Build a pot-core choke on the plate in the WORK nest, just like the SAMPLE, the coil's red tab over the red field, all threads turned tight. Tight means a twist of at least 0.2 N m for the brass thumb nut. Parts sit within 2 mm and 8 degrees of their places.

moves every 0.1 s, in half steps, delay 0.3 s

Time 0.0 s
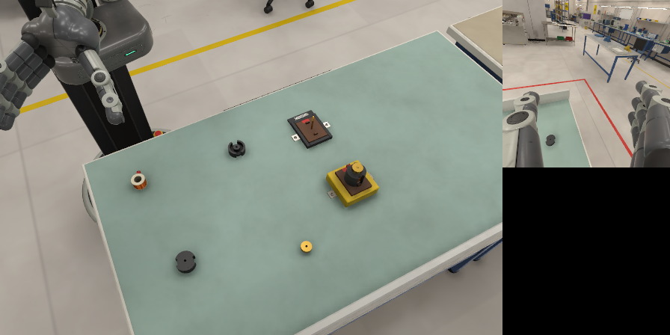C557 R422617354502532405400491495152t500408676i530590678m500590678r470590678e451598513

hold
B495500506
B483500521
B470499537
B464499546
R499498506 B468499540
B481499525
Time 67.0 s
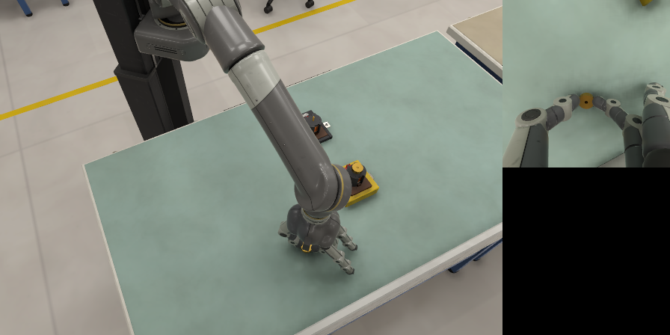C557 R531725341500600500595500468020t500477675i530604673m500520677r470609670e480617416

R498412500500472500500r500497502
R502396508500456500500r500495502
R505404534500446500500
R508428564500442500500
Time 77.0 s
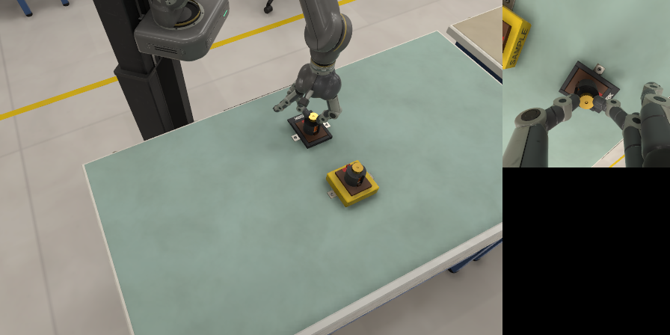C557 R541711431500600500416500555020t500477675i530602674m500521678r470594676e498571484

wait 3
Rt500510497i500506497
R500504500500498500500t500505498i500503498m500491497
R498506502500496500500t500499500i500499500m500500501
R498504502500494500500t500498500i500496502m500502500
R498504500500484500500t500498500i500499501m500503500
R500502500500450500500t500497500m500504500
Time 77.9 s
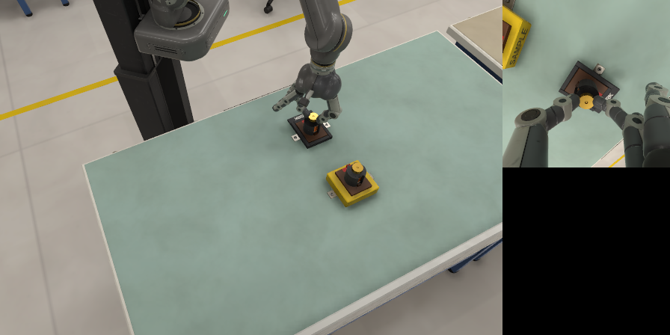C557 R541712431500600500416500554021t500477675i530604673m500521678r470594676e498571484

R500500500500414500500t500497500i500503499m500504500r500504498
R500498500500398500500t500497500i500503498r500506497
R500498502500396500500i500509494m500502500r500517491
R500500502502396500500i500515489r500520488
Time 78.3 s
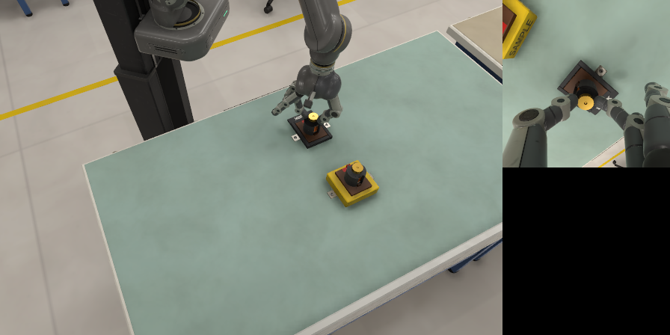C557 R541712432500600500407500537027t500474675i530603673m500524678r470594676e497571483

R500500500502396500500t500499500i500512491m500501500r500519488
R502500500502396500500m500501500r500513491
R500500500500396500500i500512490r500509493
R500500500500396498500e477498470
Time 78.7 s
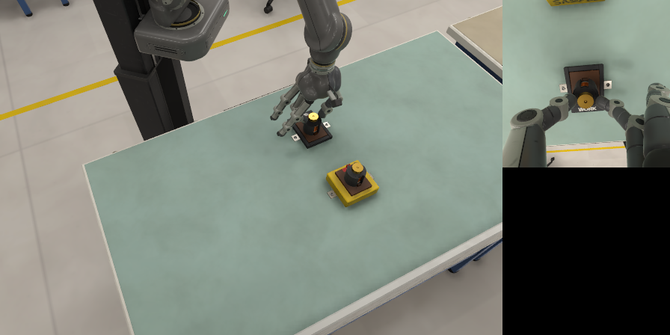C557 R541712432500600500413500450032t500471675i530612668m500527678r470612666e492569476

R500500500502396500500r500502498
R500498500502396500500i500505496r500502498
R500500502500396500500i500505496
R498500500500396500500i500503497r500503497
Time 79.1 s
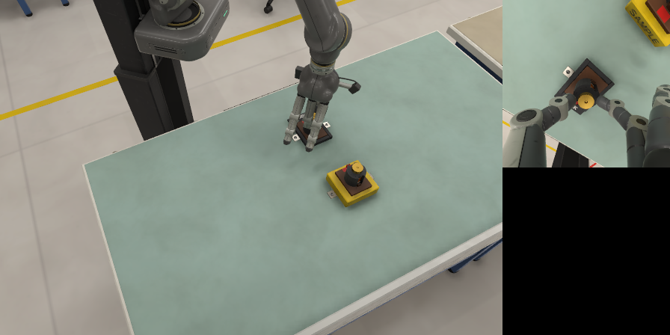C557 R541712432500600500467500406034t500471675i530618663m500528678r470623659e489569471

R500500500500398500500
R500500498502398500500i500502498
R500500500502396502500r500504496
R500500500500396500500i500504496e479506470
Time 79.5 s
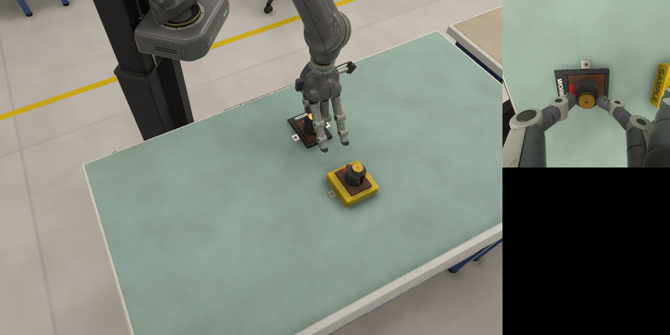C557 R541712432500600500545500411034t500471675i530623658m500528678r470622659e485569466

R500500500500396500500
R498500500500396500500
R500500500500396500500i500504496
R500500500500398500500i500503497
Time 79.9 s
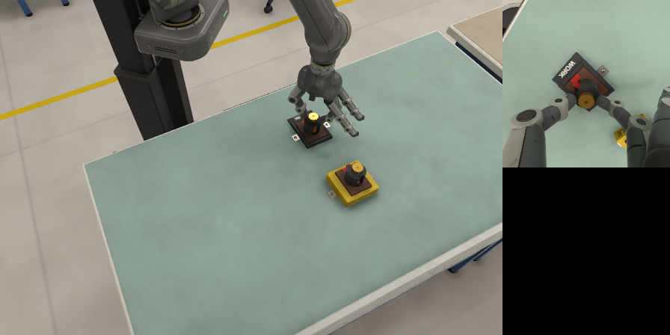C557 R541712432500600500596500470034t500471675i530622659m500528678r470622659e481570460

R500500500500396500500
R500500500500396500500
R500500500500396500500
R500500500500396500500
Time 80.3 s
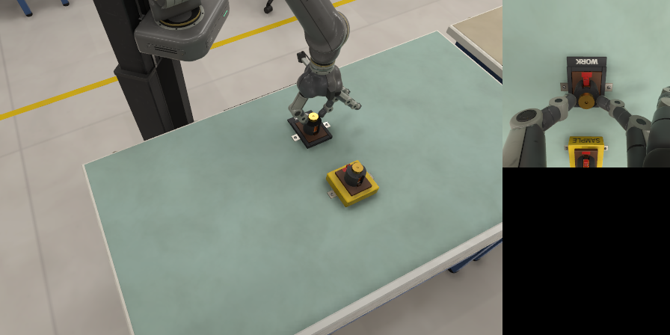C557 R541712432500600500582500557034t500471675i530622660m500528678r470622659e476571453

R500502500500398500500i500503497e480514465
R500502500500398500500
R502500500500404500500
R500500500500440500500i500503497
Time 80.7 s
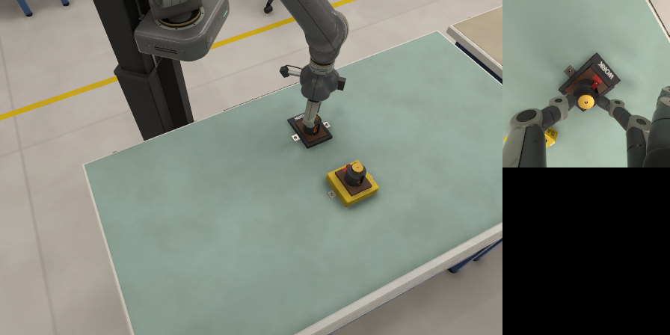C557 R541712432500600500525500597034t500471675i530621660m500528678r470622659e473573449

R500500500500480500500
hold
Ri500503497
Rt500503501i500506495m500496500r500503497
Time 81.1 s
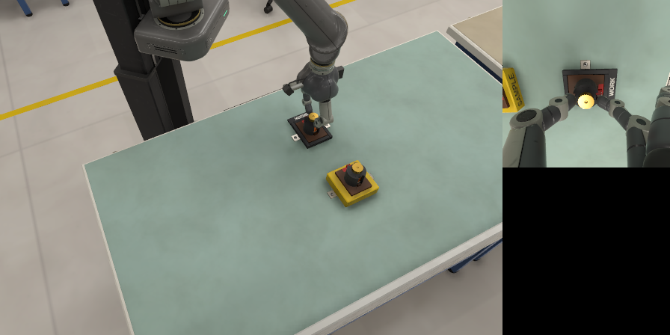C557 R541712432500600500461500592034t500471675i530620661m500528678r470622659e469575443

R500498500t500511501m500488500
R500496500
Rt500503499i500503497m500496499r500503497
R500500500500504500500t500505497i500499501m500491496r500501499
R500500500500510500500t500509495i500495505m500484492r500497502
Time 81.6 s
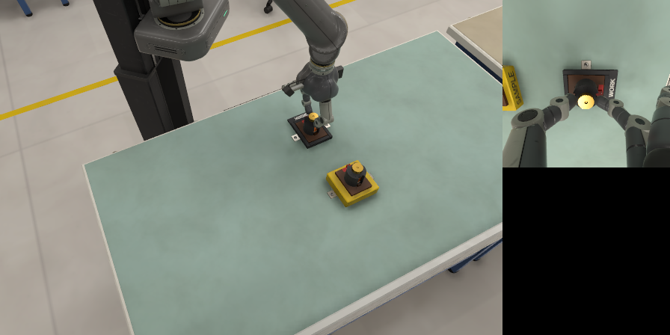C557 R541712432500600500460500592023t500475676i530623659m500522678r470621660e469575443

R500498500500520500500t500512495i500492507m500481492r500494505
R500498500500554500500t500512496i500491507m500481493r500493505
R500498500500588500500t500512496i500492506m500482493r500495504
R500498500500602500500i500492506r500496503
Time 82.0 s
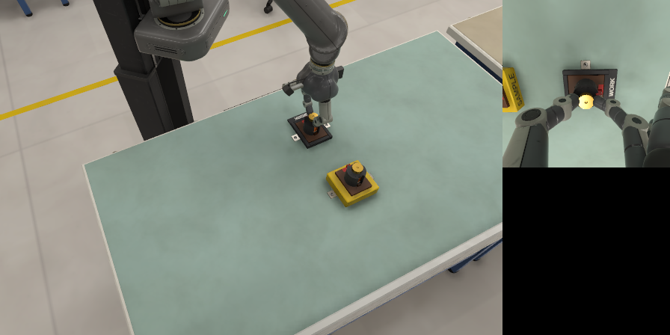C557 R541712432500600500464500593021t500477676i530621660m500520678r470619662e469575443

R500498500500604500500i500493505r500494504
R500498500500604500500i500495503r500497502
R500498500500604500500i500499501
R500498500500604500500r500498501
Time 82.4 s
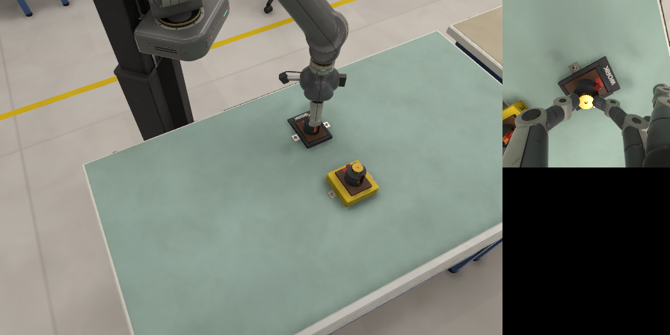C557 R541712432500600500530500595020t500477675i530610669m500520677r470611668e474572449

R500498500500604500500i500498501
R500498500500604500500i500499501e513494522
R498498500500604502500r500497501
R498498500500604500500i500499501r500497502
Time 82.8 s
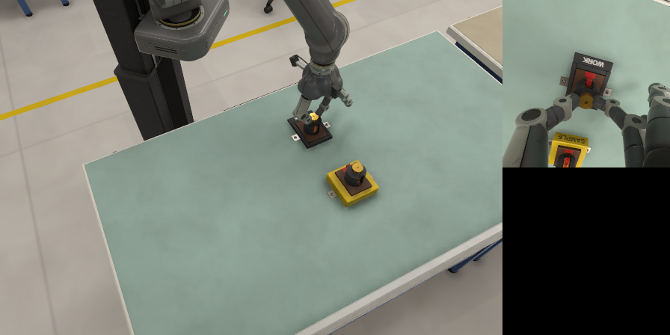C557 R541712432500600500590500544020t500477675i530608670m500520677r470606671e478570456

R500498500500604500500i500500499r500496502
R498498500500604500500i500501499r500496502
R500498500500604500500r500498501
R500498500500604500500r500498501
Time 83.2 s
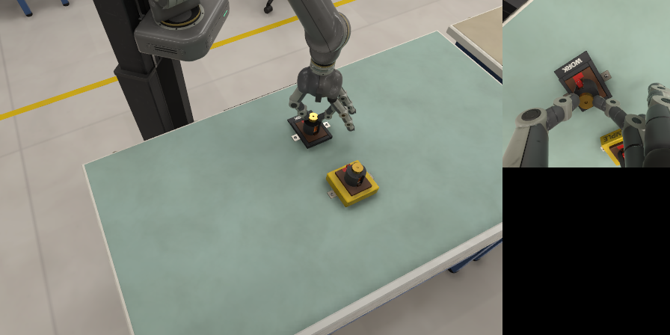C557 R541712432500600500597500476020t500477675i530607671m500520677r470603673e481570459

R500498500500602500500
R498498500500602500500
R498498500500604500500
R500498500500604500500e515500521
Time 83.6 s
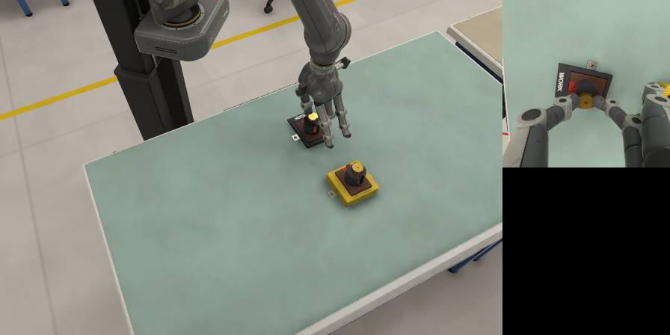C557 R541712432500600500550500413020t500477675i530603673m500520677r470600674e485569465

R500498502500604502500
R500498500500604502500
R500498500498604500500
R498498502498604500500
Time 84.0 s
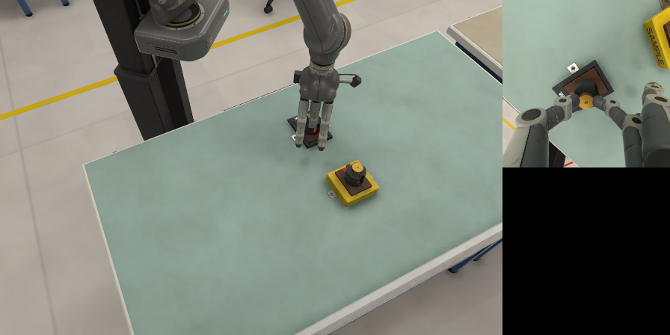C557 R541712432500600500473500404020t500477675i530603674m500520677r470599675e488569470

R498498502500604500500e513502524
R500498500500602500500
R500500498498604500500
R500498500498604500500
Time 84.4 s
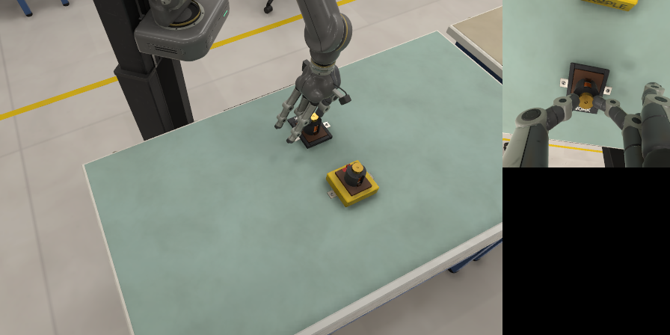C557 R541712432500600500412500453020t500477675i530603674m500520677r470599675e493569476

R500498502500596500500
R500498500500558500500
R500498500500520500500
hold
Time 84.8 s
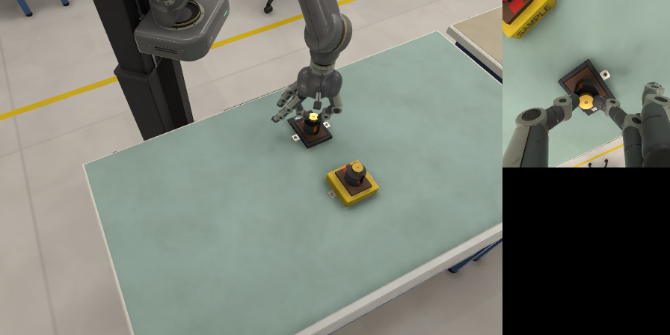C557 R541712432500600500405500531020t500477675i530603674m500520677r470599675e497570482

hold
hold
hold
hold
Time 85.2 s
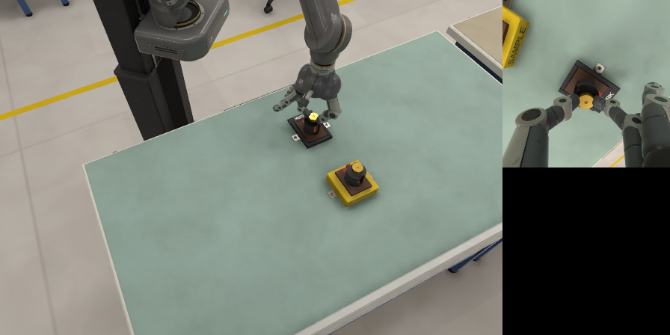C557 R541712432500600500416500555020t500477675i530603674m500520677r470599675e498571484

R500496500
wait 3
R498496500500498500500t500506498i500503498m500491497
R498496500500496500500t500499500i500501500m500499500
R500494500500494500500t500498500m500501500
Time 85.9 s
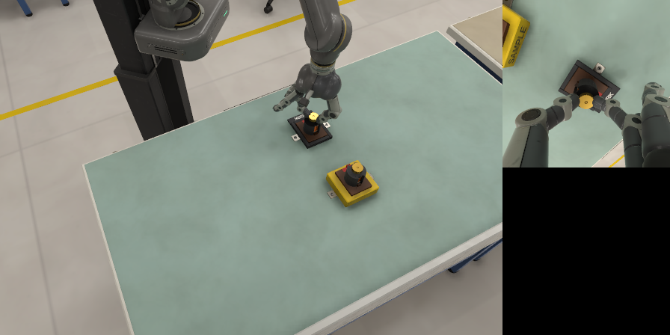C557 R541712432500600500416500555020t500477675i530603674m500520677r470599675e498571484

R500494500500484500500t500497500m500502500
R500498500500450500500t500497500m500503500
R500500500500414500500t500496500i500506496m500505500r500507496e479492472
R500500500500398500500t500496500i500513491r500515491
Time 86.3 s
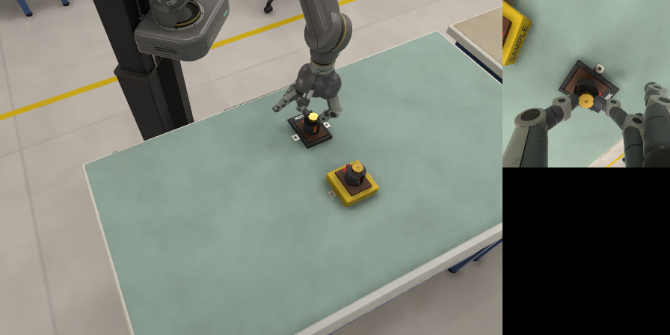C557 R541711432500600500414500551023t500475676i530603674m500522678r470599675e498571484

R498500500500396500500i500513491r500520487
R500500502500396500500i500512491r500517488
R500500500502396500500i500510492m500501500
R500500498502396500500i500508493r500506495
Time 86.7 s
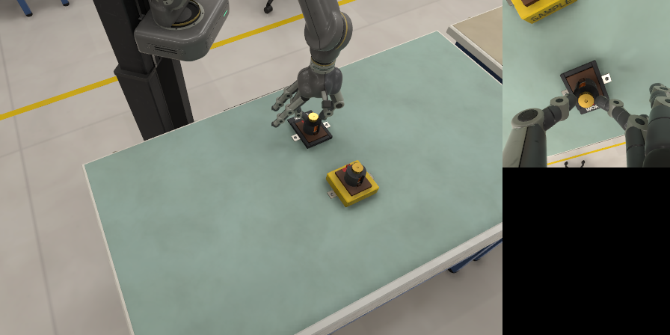C557 R541711432500600500401500488032t500471676i530611668m500527678r470609669e494569480

R500498500500396500500r500504496
R500498502500396500500
R500500500502396500500i500503497r500502498
R500500498502396500500e479500468
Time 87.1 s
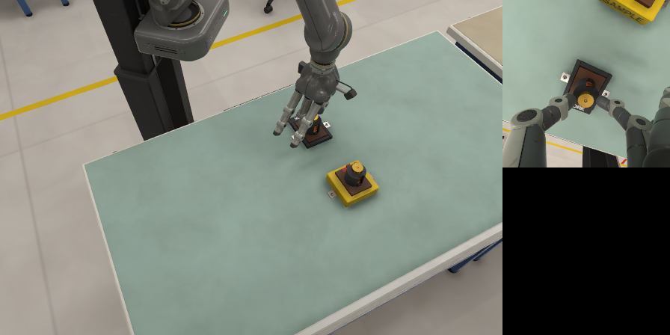C557 R541711432500600500440500420034t500470676i530623659m500528678r470622659e490569474

R500500498500396500500
R498500500500396500500
R500500502500396500500
R500500500502398500500
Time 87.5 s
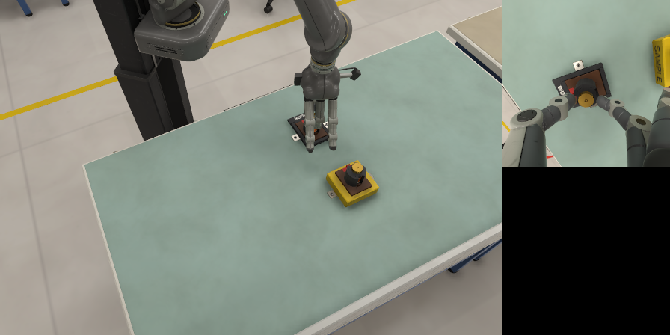C557 R541711432500600500516500401034t500470676i530622659m500528678r470625657e486568469

R500500500502398500500
R500500500500396500500
R500500500500396500500
R500500500500396500500e479506470
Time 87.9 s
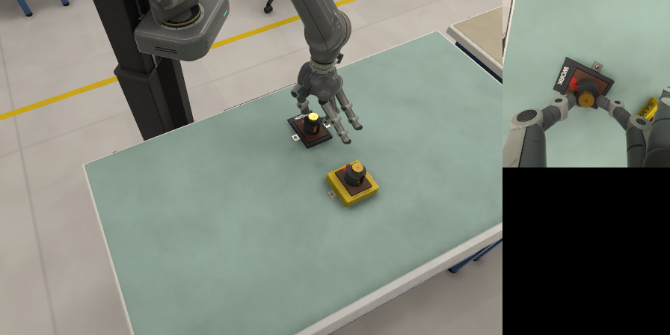C557 R541711432500600500582500443034t500470676i530622659m500528678r470625657e483569463

R500500498500396500500
R498500498500396500500
R500500500500396500500
R500500502500396500500
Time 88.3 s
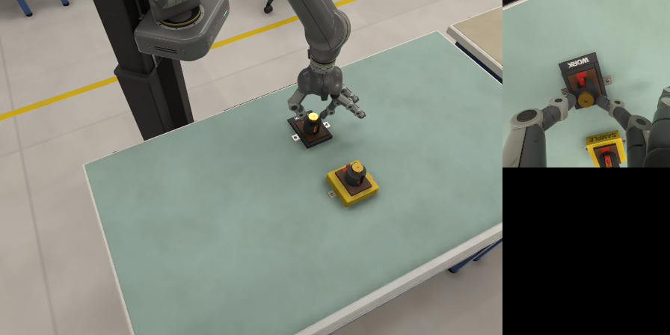C557 R541711432500600500598500520034t500470676i530622659m500528678r470625657e479570458

R500500500500398500500
R500500500500396500500
R500500500500396500500
R500500500500396500500
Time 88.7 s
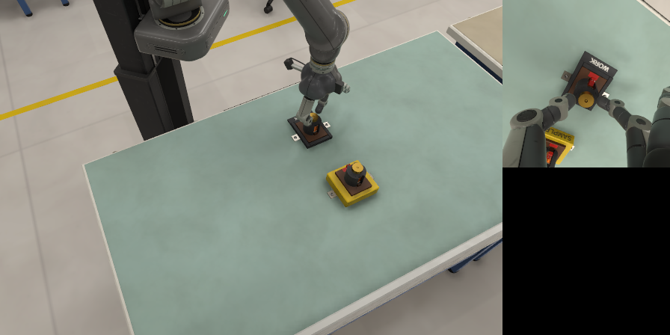C557 R541711432500600500553500585034t500470676i530622659m500528678r470625657e475571452

R500500500500404500500
R500500500500440500500
hold
hold
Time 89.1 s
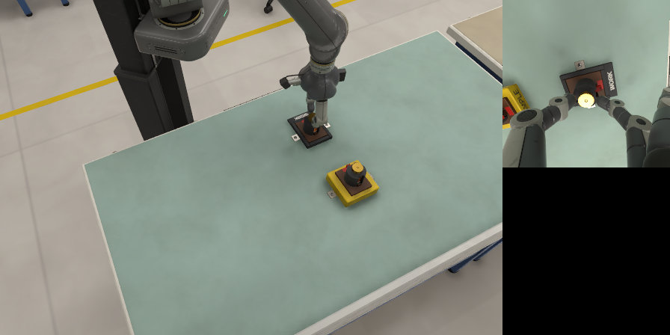C557 R541711432500600500476500597034t500470676i530622659m500528678r470625657e471574446

hold
hold
hold
R500502500
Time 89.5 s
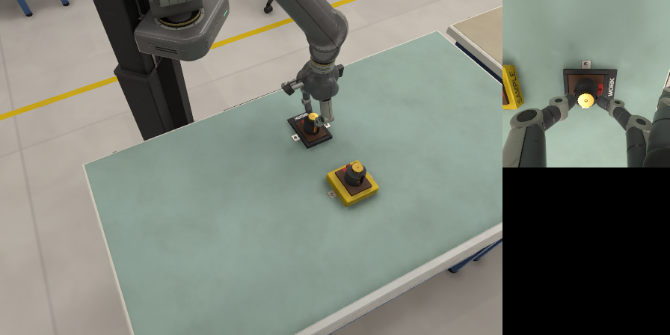C557 R541711432500600500460500592034t500470676i530622659m500528678r470625657e470575444

hold
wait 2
Rt500508500i500503497m500491500
Rt500512500m500488500
Rt500502500m500498499
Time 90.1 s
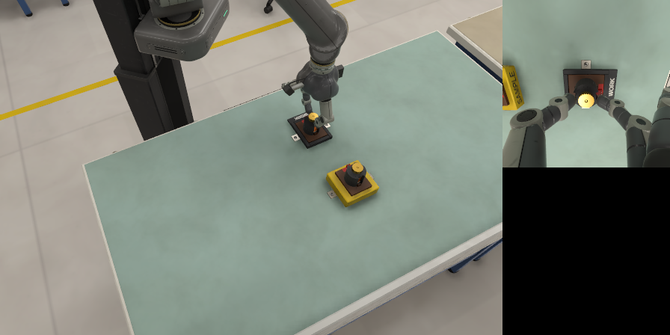C557 R541711432500600500461500592034t500470676i530622659m500528678r470625657e470575444

R500500500500502500500t500503499i500502498m500494498r500498502
R500500500500508500500t500507497i500498501m500487495r500493506e499504496
R500500500500522500500t500512496i500495504m500481493
R500500498500556500500i500493506r500492506
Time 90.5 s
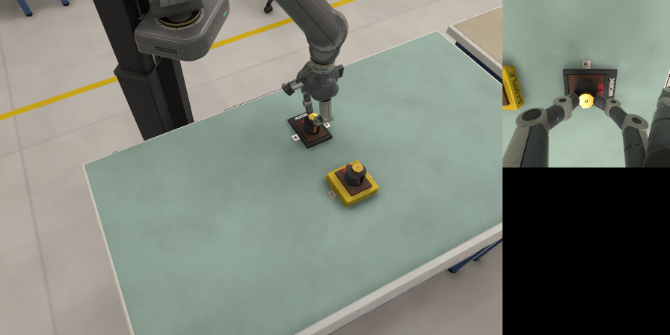C557 R541711432500600500461500592023t500476676i530622660m500522678r470625657e470575444

R500500500500588500500t500512496i500494504m500482493r500492506
R500500500500600500500i500496503r500492506
R500500500500604500500i500496503r500492505
R500500500500604500500i500495503r500492505
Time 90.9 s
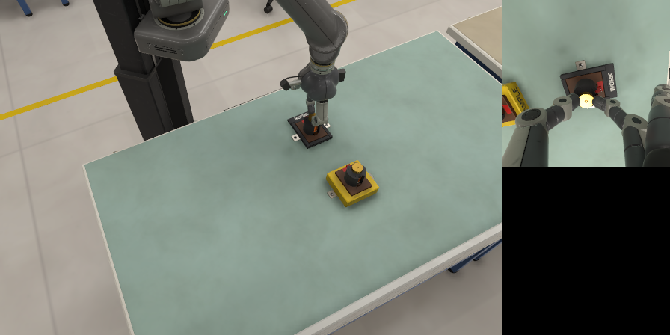C557 R541712432500600500491500600020t500477675i530613667m500520678r470617664e470574445

R500500500500604500500i500498501r500492505
R500500500500604500500r500492505
R500500500500604500500i500497502r500492504
R500500500500604500500
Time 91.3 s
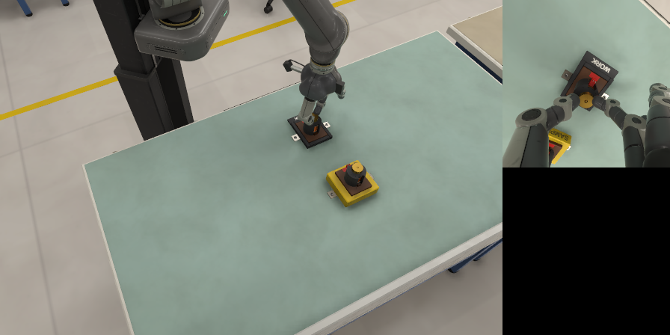C557 R541712432500600500565500576019t500477675i530607671m500520678r470607670e475572451

R498500500500604500500e514496519
R498500500500602500500r500496502
R498500500500604500500
R500500500500604500500i500501499r500497501
